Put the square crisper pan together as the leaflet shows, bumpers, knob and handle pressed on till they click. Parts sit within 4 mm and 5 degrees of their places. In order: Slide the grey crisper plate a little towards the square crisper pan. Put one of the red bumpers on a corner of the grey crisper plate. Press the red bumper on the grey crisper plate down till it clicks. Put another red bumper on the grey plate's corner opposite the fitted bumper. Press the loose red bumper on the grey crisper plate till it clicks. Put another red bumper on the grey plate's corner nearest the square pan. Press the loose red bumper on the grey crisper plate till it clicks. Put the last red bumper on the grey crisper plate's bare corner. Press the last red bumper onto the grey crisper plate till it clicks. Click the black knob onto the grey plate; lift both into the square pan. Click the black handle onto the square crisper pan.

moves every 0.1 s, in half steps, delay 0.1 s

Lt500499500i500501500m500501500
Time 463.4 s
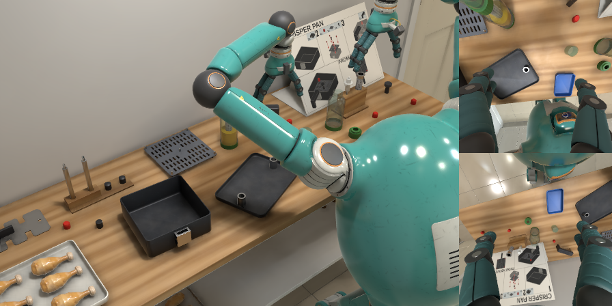C539 R601681581501600500410501457126t500425646i512574647m488574647e667648603 L535712579501600500590499543126t500575645i512426647m488426647e488668521

L487506496t500491500i500509500m500509500
L464516488t500488500i500512500m500512500
L435526480499496502500t500489500i500511500m500511500
L412536473499488502500t500492500i500511500m500511500
L401542468500476500500t500493500i500511500m500511500
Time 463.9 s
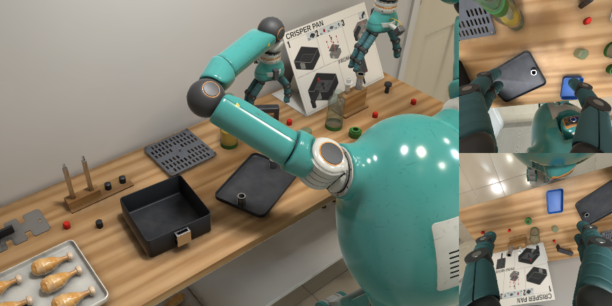C539 R601681581501600500410501457126t500425646i512574647m488574647e668648603 L525716576500600500589500545107t500563646i512439647m488439647e485671516

L398542465500464500500t500494500i500511500m500511500
L398542465500454500500t500494500i500511500m500511500e485526429
L398542465499446502500t500494500i500511500m500511500e490522433
L397542475499442502500t500493500i500511500m500511500
L396546492500438500500t500492500i500511500m500511500
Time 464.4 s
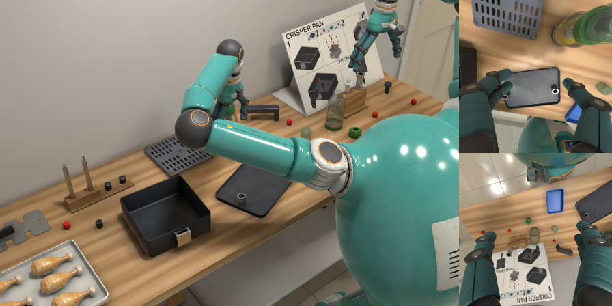C539 R601681581501600500410501457126t500425646i512574647m488574647e668648603 L497728567500600500564500577081t500553646i512455647m488455647e479680497

L397548513500438500500t500491500i500512500m500512500
L400546532499442502500t500491500i500512500m500512500
L404544546499452502500t500491500i500512500m500512500
L409540551501464502500t500490500i500511500m500511500
L419538550501478502500t500489500i500506500m500506500e500508558
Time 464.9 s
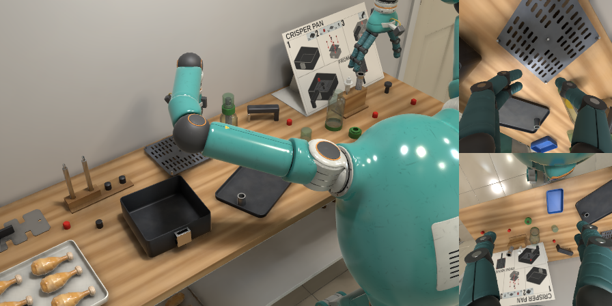C539 R601681581501600500410501457126t500425646i512574647m488574647e668648603 L469740574501600499517500598051t500540646i512472647m488472647e477684498

L434536542t500488500i500504500m500504500e501510554
L458532530t500491499e501510542
L481532515t500490497i500509497m500509497
L496520505t500495500i500501500m500501500
L500510500t500491498i500506498m500506498
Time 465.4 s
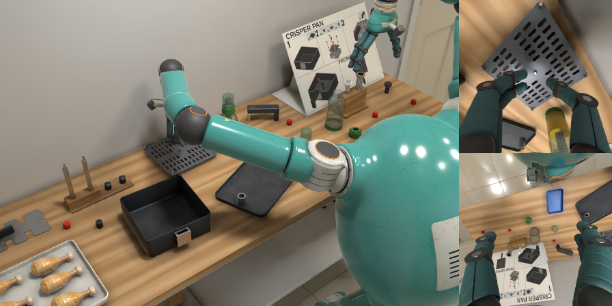C539 R601681581501600500410501457126t500425646i512574647m488574647e667649603 L456750582500600500511500599026t500525644i512481646m488481646e477687510

L500500500500500500500t500482494i500511496m500511496
Lt500501501i500497501m500497501
L501500502i500493502m500493502
hold
Lt500504501
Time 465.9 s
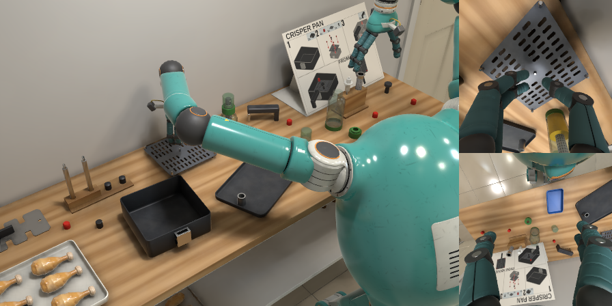C539 R601681581501600500410501457126t500425646i512574647m488574647e667649603 L457750582500600500511500599023t500521645i512481646m488481646e477688510

hold
Lt500499500i500501500m500501500
L502508501t500495500i500505500m500505500
L504520501
L504532501t500499500i500501500m500501500
L502538501t500490497i500508498m500508498
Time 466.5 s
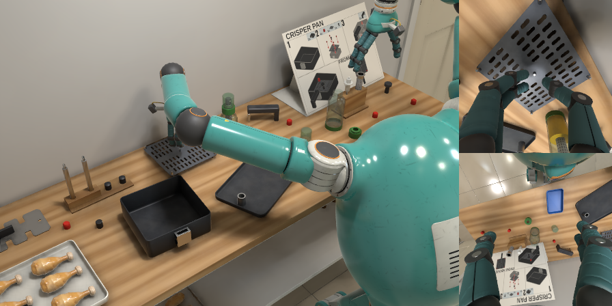C539 R601681581501600500410501457126t500425646i512574647m488574647e667649603 L457753583500600500511500599020t500519646i512482647m488482647e477688510

L500532500t500499500i500501500m500501500
L501520498t500490497i500507498m500507498
L500510500t500503501i500499501m500499501
hold
Li500497501m500497501
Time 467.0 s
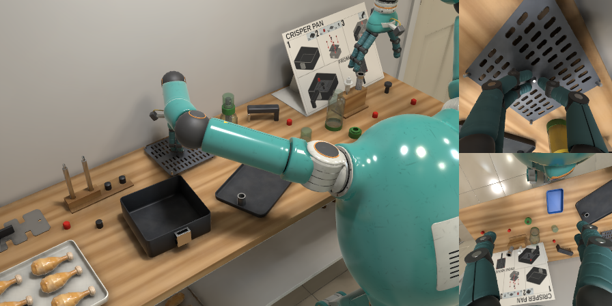C539 R601681581501600500410501457126t500425646i512574647m488574647e667649603 L457759583500600500511500599010t500513644i512486646m488486646e477691511

hold
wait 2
L502500499t500496500i500505500m500505500
L503500497
Lt500496500
Lt500496500i500505500m500505500
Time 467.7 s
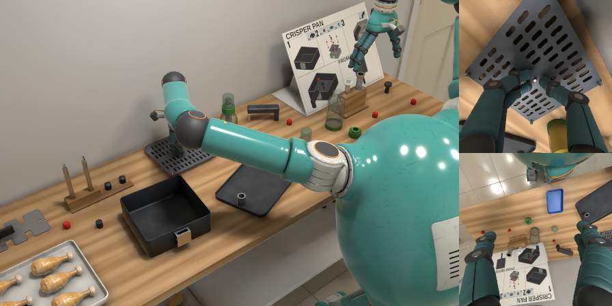C539 R601681581501600500410501457126t500425646i512574647m488574647e667649603 L458759582500600500511500599009t500514645i512488647m488488647e477691510

Lt500496500i500505500m500505500
L502500499t500496500i500505500m500505500
L510500494t500496500i500505500m500505500
L516500488t500499500i500501500m500501500
L524500482t500497498i500502498m500502498
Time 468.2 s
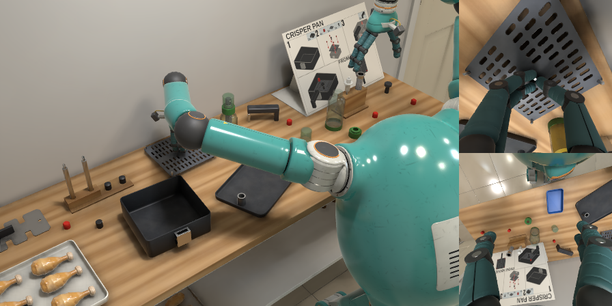C539 R601681581501600500410501457126t500425646i512574647m488574647e667649603 L459759581500600500511500599000t500509646i512494647m488494647e476690509

L529500479t500496498i500503498m500502498
L529500479t500494498i500504499m500503499
L528500483i500504499
L523500486
L515500490
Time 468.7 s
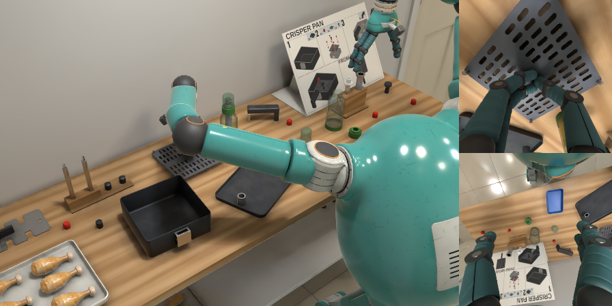C539 R601681581501600500410501457126t500425646i512574647m488574647e667649603 L466759576500600500511500599000t500507645i512494646m488496646e476689503

L508500494m500502499
hold
hold
hold
hold
R509522519t500508500i500492500m500492500 L500500500t500499499i500501499m500499500
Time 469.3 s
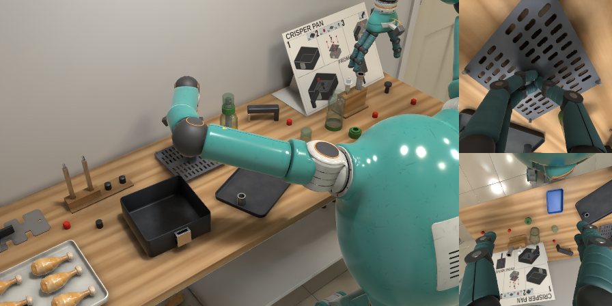C539 R601681581501600500410501457126t500425646i512574647m488574647e667649603 L468759575500600500511500599000t500506645i512495646m488497645e476689501

R518548538499500502500t500512500i500488500m500488500 L500498500t500507500i500493500m500491501
R529574560t500511500i500489500m500489500 L499496502t500516501i500483501m500482501
R534588572t500509499i500490499m500490499e558552531 L499494502t500518501i500481501m500481501
R537596577t500507500i500489500m500489500e559554525 L500482500
R537596577t500506500i500489500m500489500e558556523 L500466500
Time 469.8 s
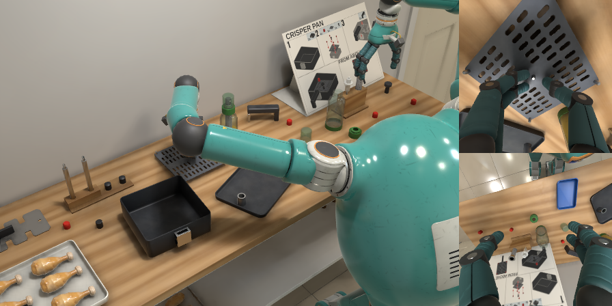C539 R608699594500600500410500457101t500440646i512558647m488558647e677658609 L467758575500600500511500599025t500522646i512480646m488480646e476689501

R537598577500502500500t500506500i500488500m500488500e555558520 L500452500
R537598577t500507500i500489500m500489500e553554513 L500444500
R536598579t500507500i500489500m500489500e550552508 L500438500
R536596579t500508500i500488500m500488500 L500434500
R537596577t500509500i500488500m500488500 L500446500
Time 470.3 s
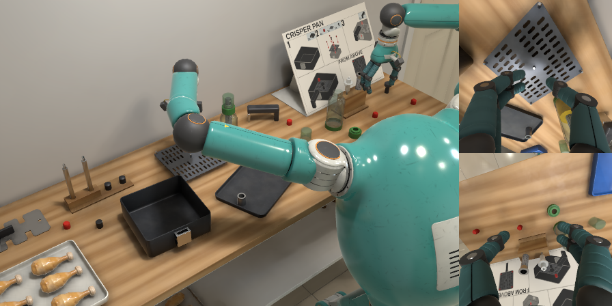C539 R618726615500600499409500458075t500449646i512542647m488542647e692673614 L468743575500600500511500599033t500526645i512476647m488476647e477686500

R537592577t500509500i500488500m500488500 L498464499
R531584567502502501500t500509500i500489500m500489500 L500484500
R524570555t500510500i500495500m500495500 L500496500
R514554533t500512500i500495500m500495500
R507538512t500512500e502506501
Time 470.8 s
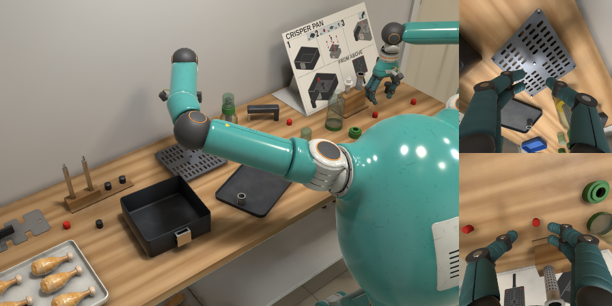C539 R627748633500600499409500458047t500463646i512527647m488527647e699684615 L468736575500600500511500599033t500526645i512476647m488476647e477684501

R501520502t500504499i500495499m500495499
Rt500515495i500487496m500487496
Rt500505499i500497499m500497499
Rt500513497i500493498m500493498
Rt500496502i500507502m500507502
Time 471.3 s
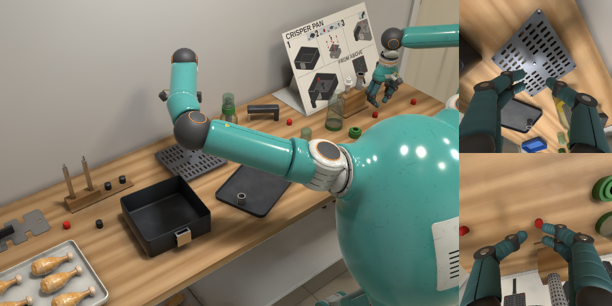C539 R627752634500600500409500458023t500478644i512518645m488518645e700685615 L467736575500600500511500599033t500526645i512476647m488476647e477684501

hold
hold
R497522497
R491544495
R493550496
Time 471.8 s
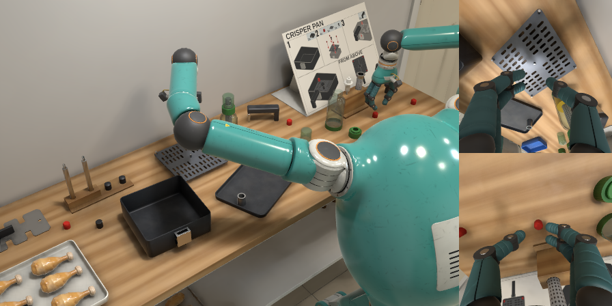C539 R626755633500600500409500458032t500475645i512524647m488524647e699686615 L467736575500600500511500599033t500526645i512476647m488476647e477684501

R498544499
R500532500
R500518500
R500508500
hold
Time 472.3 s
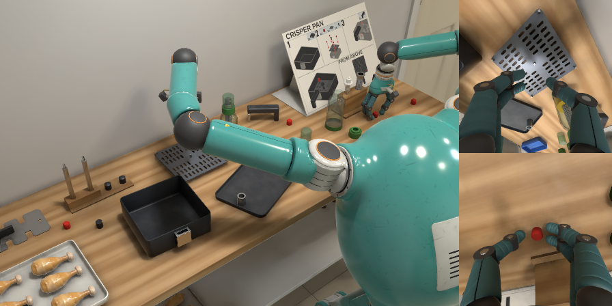C539 R626764633500600500409500458032t500475645i512524647m488524647e698689617 L467736575500600500511500599033t500526645i512476647m488476647e477684501

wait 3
R500498500t500504500i500495500m500495500
R500496500
R500496500t500504500i500495500m500495500
Rt500504500i500495500m500495500
Rt500504500i500495500m500495500
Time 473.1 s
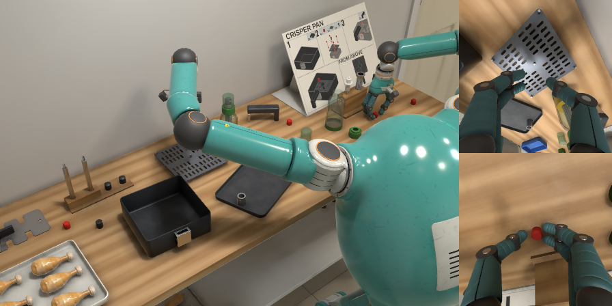C539 R626763633500600500409500458024t500479645i512520647m488520647e698689617 L467736575500600500511500599033t500526645i512476647m488476647e477684501

Rt500504500i500495500m500495500
Rt500504500i500495500m500495500
Rt500504500i500495500m500495500
Rt500504500i500495500m500495500
R500494500t500499500i500495500m500499500
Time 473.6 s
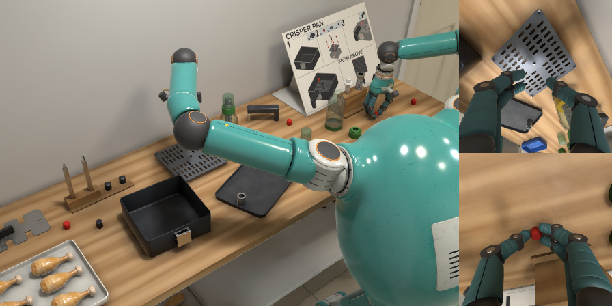C539 R626763633500600500409500458012t500484645i512513647m488513647e698689617 L467736575500600500511500599033t500526645i512476647m488476647e477684501

R498472493t500503499i500497499m500497499
R492450483t500508497i500495497m500494497
R477440450t500511496i500495497m500493497
R459442418t500508497i500496498m500495498e470468504
R442448403t500508497i500495498m500494498e445462511
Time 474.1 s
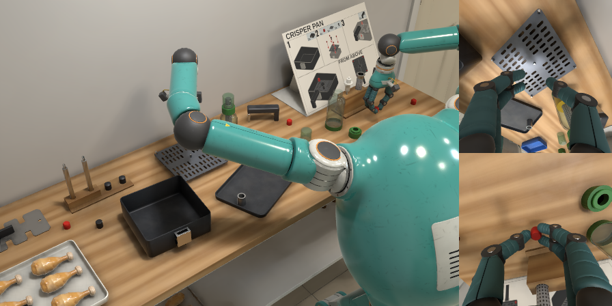C539 R622753625500600500409500458009t500485645i512511646m488512646e697686616 L468736575500600500511500599033t500526645i512476647m488476647e477684501

R430458403t500508497i500494498e424464518
R416468416498498499500t500510496i500493497m500493497e402470522
R401472431i500492497m500492497e384470519
R389472444
R383470457
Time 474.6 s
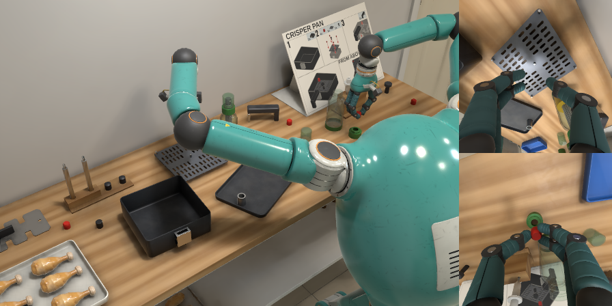C539 R599742603500600500410500457009t500485645i512511646m488512646e675676621 L467736575500600500511500599033t500526645i512476647m488476647e477684501

R381472473500498500500
R379476489e382492485
R381486510e395498481
R390494529499500502500e410510481
R412502540e430516484 Le502494501
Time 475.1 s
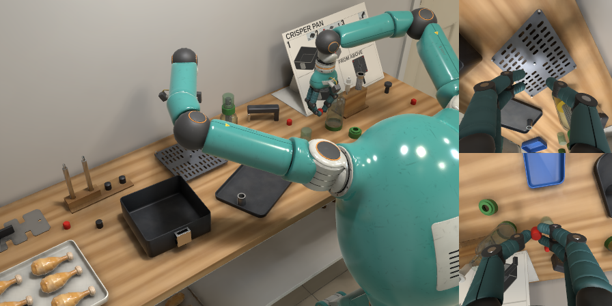C539 R567737600501600500410501457009t500485645i512511646m488512646e642673619 L467736575500600500511500599033t500526645i512476647m488476647e477684501

R436506536
R466502524
hold
R499500502
hold
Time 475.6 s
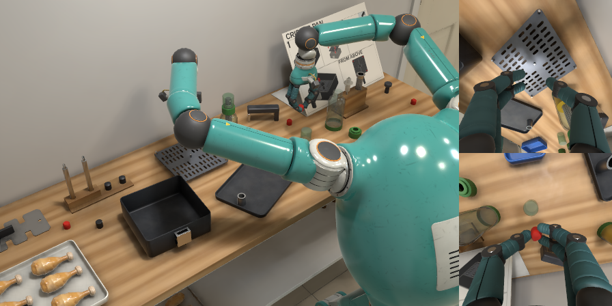C539 R555738606500600500410500457008t500485645i512511646m488512646e630677617 L467736575500600500511500599033t500526645i512476647m488476647e478683501

hold
B500503502
B500509506
B499516511
B499523516
B499528519
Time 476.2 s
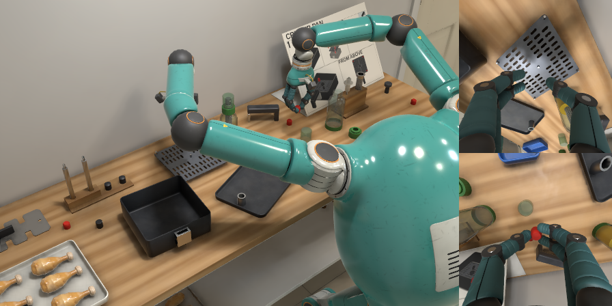C539 R551737604500600500411500455008t500485645i512511646m488512646e625676615 L464736571500600500509500600033t500526645i512476647m488476647e475683497

B498531521
B498533523
B498534524
B498534523
B498532522
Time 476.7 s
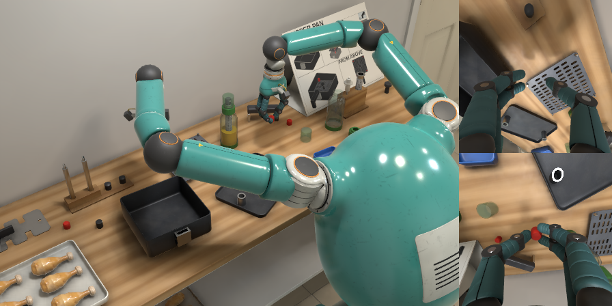C539 R528737589500600500415500448008t500485645i512511646m488512646e601676607 L444736550500600500501500600033t500526645i512476647m488476647e461683477

B499529521
B499525518
B499520514
B499514509
B500507505
